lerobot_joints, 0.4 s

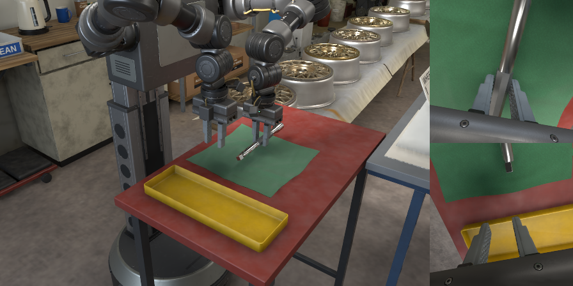R joints 120 24 -123 130 -58 9 98, 414 -186 130, -1 0 -100, 100 4 -1, 33. L joints 101 -1 -112 104 -65 5 107, 438 6 55, 0 0 -100, -100 -4 0, 24. Torso joints 737. Base. Camera 997 -888 642, -55 67 -50, 77 63 -1
{"right_j1.pos": 119.5, "right_j2.pos": 23.9, "right_j3.pos": -123.0, "right_j4.pos": 129.9, "right_j5.pos": -58.1, "right_j6.pos": 8.7, "right_j7.pos": 98.0, "right_grip.pos": 30, "left_j1.pos": 101.2, "left_j2.pos": -1.3, "left_j3.pos": -112.3, "left_j4.pos": 104.4, "left_j5.pos": -65.5, "left_j6.pos": 5.3, "left_j7.pos": 106.9, "left_grip.pos": 22, "t1.pos": 736.9, "forward.pos": 0.0, "left.pos": 0.0, "turn_left.pos": 0.0}

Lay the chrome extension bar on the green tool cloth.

{"right_j1.pos": 119.2, "right_j2.pos": 23.8, "right_j3.pos": -123.2, "right_j4.pos": 129.0, "right_j5.pos": -58.1, "right_j6.pos": 8.9, "right_j7.pos": 97.2, "right_grip.pos": 30, "left_j1.pos": 101.2, "left_j2.pos": -1.3, "left_j3.pos": -112.4, "left_j4.pos": 103.5, "left_j5.pos": -65.5, "left_j6.pos": 5.7, "left_j7.pos": 106.1, "left_grip.pos": 13, "t1.pos": 737.2, "forward.pos": -71.2, "left.pos": 1.1, "turn_left.pos": -1.7}
